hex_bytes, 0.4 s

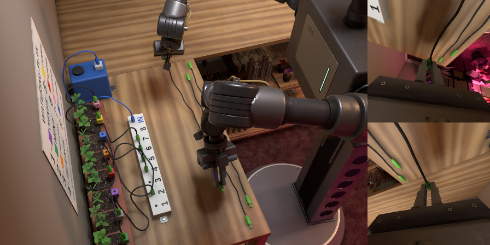R -82 1070 1151, -16 88 46, -98 -8 -17, 11. L 98 1071 590, 11 88 -47, 92 8 37, 12. Camera 1196, -1 79 61, 100 1 0

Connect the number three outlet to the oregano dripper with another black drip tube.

8A1ADE45A7D7A1C98CFEF7BA5534B4841A7161EFEF
